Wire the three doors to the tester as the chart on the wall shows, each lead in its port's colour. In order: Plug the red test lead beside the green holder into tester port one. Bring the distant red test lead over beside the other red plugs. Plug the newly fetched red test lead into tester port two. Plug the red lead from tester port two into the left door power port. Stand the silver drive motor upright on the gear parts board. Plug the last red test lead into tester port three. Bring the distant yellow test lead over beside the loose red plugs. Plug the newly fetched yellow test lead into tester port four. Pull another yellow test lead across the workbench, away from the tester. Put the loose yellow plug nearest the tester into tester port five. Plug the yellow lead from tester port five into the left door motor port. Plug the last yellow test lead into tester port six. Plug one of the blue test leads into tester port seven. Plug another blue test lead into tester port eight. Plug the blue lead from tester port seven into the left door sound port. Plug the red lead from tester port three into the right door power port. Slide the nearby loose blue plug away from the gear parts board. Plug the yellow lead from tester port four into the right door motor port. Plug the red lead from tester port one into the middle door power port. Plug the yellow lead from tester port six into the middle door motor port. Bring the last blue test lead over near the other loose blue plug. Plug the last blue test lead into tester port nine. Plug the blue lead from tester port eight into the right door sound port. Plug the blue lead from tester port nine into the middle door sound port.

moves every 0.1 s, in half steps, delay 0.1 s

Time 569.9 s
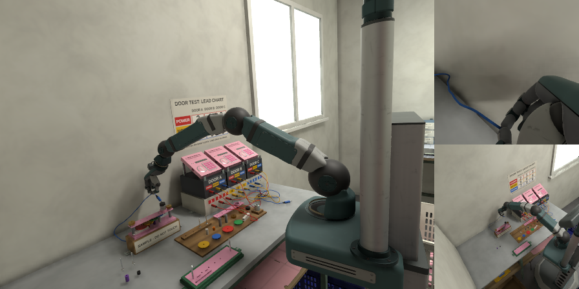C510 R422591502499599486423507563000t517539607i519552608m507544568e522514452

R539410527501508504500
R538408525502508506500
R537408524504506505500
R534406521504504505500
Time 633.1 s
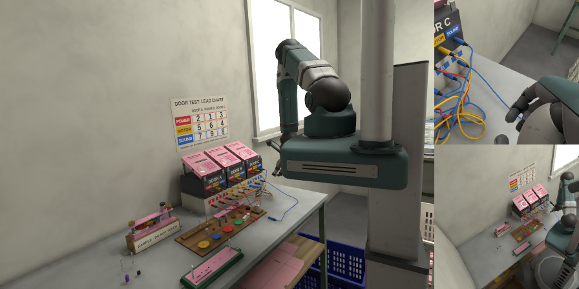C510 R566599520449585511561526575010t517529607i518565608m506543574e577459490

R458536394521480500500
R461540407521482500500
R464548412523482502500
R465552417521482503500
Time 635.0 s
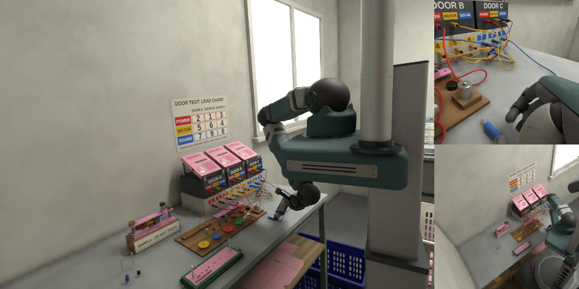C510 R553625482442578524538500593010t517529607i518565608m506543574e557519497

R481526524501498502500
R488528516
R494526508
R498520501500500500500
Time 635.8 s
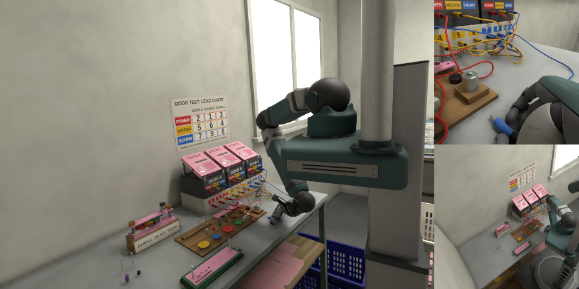C510 R550632485441577524537499593010t518529606i518564607m506543574e556523496

Rt500504498i501495498m500500497
Rt500503499m500500497
R499502498t500504499i501496499m500500497
R496500498500498500500i500497500m500500497
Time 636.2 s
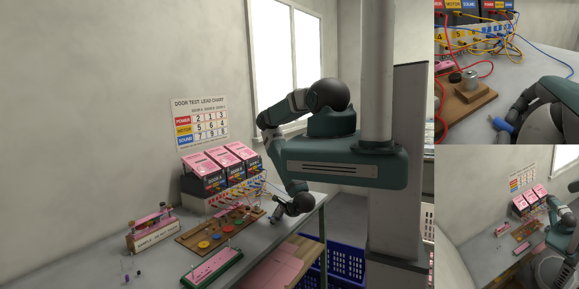C510 R550632485441577523536500593003t519533604i519560606m506543570e556523496

R493500498500496500500t500503500i500497500m500500497
R492500497m500500497
R492500497500496500500t500501501i500499501m500500497
R493500498i500498500m500500497
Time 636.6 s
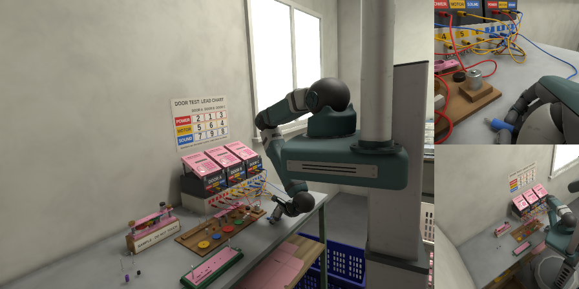C510 R549632484440577522534499594001t518535605i519559607m506543566e554523496

R496502498i500499500m500501498
Ri500498499
R499502498t500502499m500501499
Ri501497499
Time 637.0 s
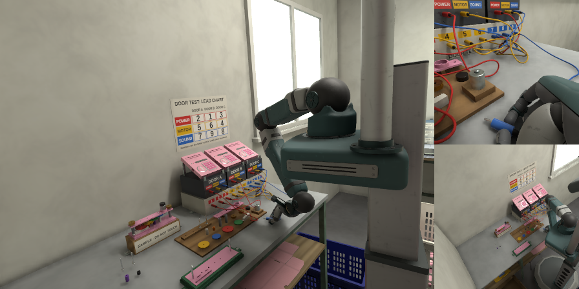C510 R548632484440577522534499594002t518535605i518559606m506544564e554523495

Rt500503499i501496499m500501499
hold
Rt500504499i500495498
Rt500507497i501492496
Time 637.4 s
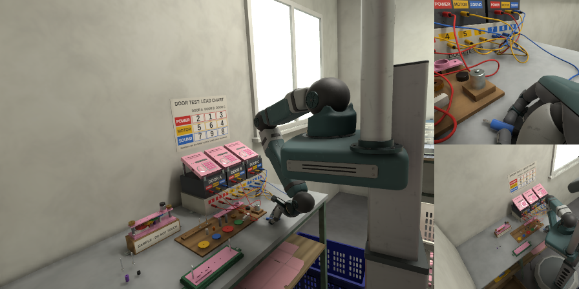C510 R548632484440577522534499594001t518535605i519558607m506545563e554523495

Rt501514493i502487492m500499501
R500498500t503519490i504483489
R501488502m500499500
R503476503500502500500i502482488m500500499
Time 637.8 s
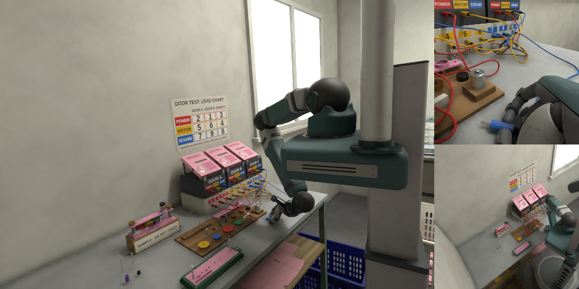C510 R548630484440577522534500594000t517537605i518558607m506544564e554522496

R507466508498504501500t503514492i503485491m500501498
R510460515497508503500t502510495i502488494m500501498
R519456528494516505500t502508496i502491495
R527454537492520507500
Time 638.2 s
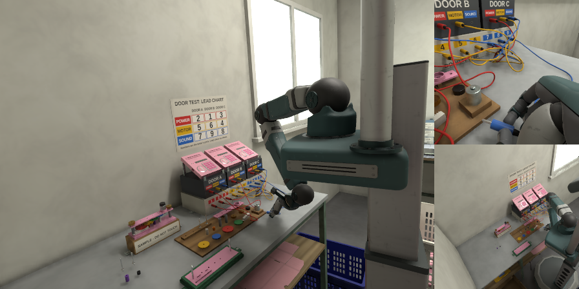C510 R551622489440577524542504591000t518537606i518558608m506545562e557513498

R532452546490522506500
R532452552490524506500
R527452559488522508500
R520454565489522509500
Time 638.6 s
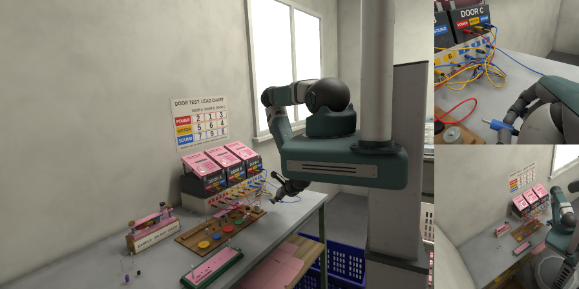C510 R557613498441576528554512583000t518537606i519558608m506545562e566495501

R511458573488518511500i502490494m500500501
R502462578487516509500
R494464582487514509500t501509495i501489493
R489470579487512509500t502512494i501487492
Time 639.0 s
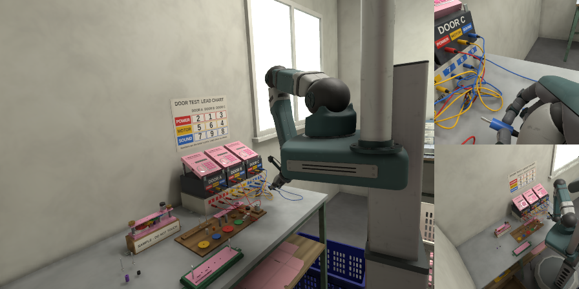C510 R557604516438573528563525573000t518536606i518557608m506545563e569476497

R482478574488508508500t502514493i503486491
R475488569491506505500t502516491i503484489
R469494564492502507500t502518489i504483487
R465498560493502504500i504482486
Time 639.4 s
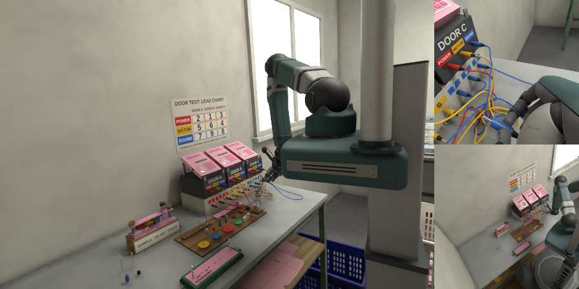C510 R552602529436572526564532570000t518537606i519557608m506545563e568468494

R463500558493502504500t503519488
R465502554493500504500
R468504546
R472506538497498503500
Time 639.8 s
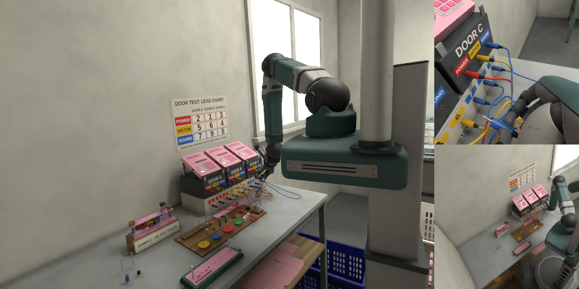C510 R544602540434572523564537568000t518537606i519557608m506545563e565469493

R474508534498498501500t502516490i503483488
R474510531t502512493i503487491m500500499
R478508524500496500500t501508496i502490494
R485506516i502491494
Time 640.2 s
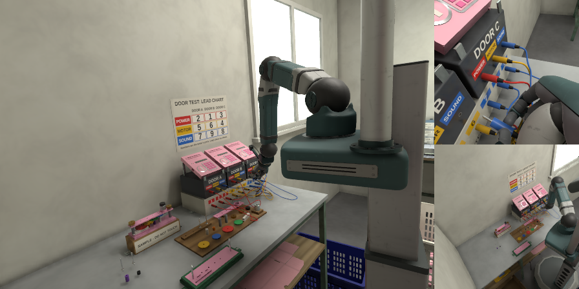C510 R539604546434572521562538568000t518536606i518557608m506545562e562472494

R492502507
Rt501508496m500500501
R500500500
hold
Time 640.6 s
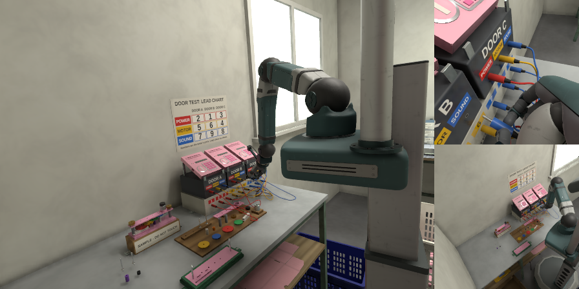C510 R538604547433572521562538569000t518536606i518557607m506545563e562472494

hold
R498500501495498497500
R495500504489494494500
R492498507485490489500
R489498509481488487500
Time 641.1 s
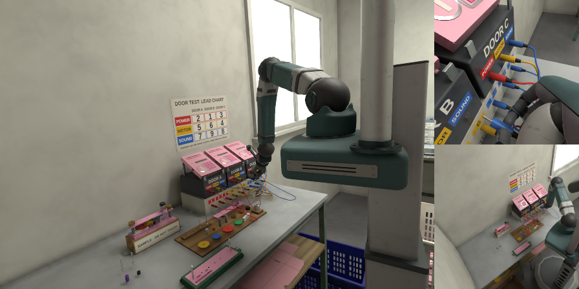C510 R537605548436576513561540569000t518536606i518557607m506545563e561471493

R489498509478488487500
R492498509482488489500
R491498511489492494500
R491500511
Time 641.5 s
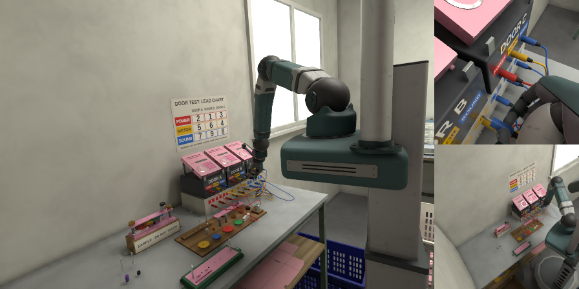C510 R535604549441581500559543568000t518536606i518557607m506545563e561470493

R494500505
hold
hold
hold
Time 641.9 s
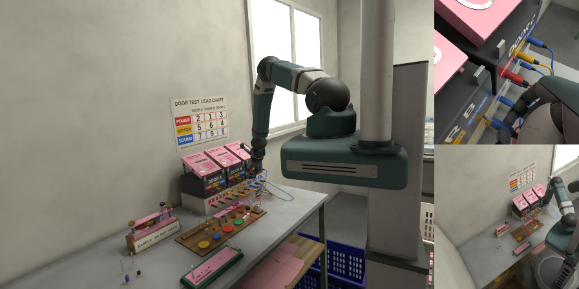C510 R534604550441581499559544568000t518536606i518557607m506545563e560471493

hold
hold
R498500501
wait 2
R498500501493500498500
R498498501490500498500
